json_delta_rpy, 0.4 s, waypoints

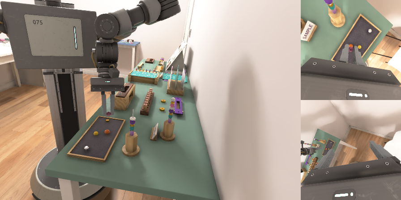R 415 -338 340, 63 29 -72, 14 -95 -27, 110. L 506 156 100, 34 -5 -94, -16 -99 -1, 14. Base. Camera 1043 57 407, -82 39 -42, 39 91 9

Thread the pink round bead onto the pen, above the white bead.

{"right": {"position": {"x": 0.0, "y": -0.8, "z": 0.1}}, "left": {"position": {"x": 67.0, "y": 41.9, "z": 65.0}, "rotation": {"roll": -0.1, "pitch": 0.1, "yaw": 3.5}, "grip": 0.00}, "base": {"forward": 0.6, "left": 0.0, "turn_left": 0.1}}
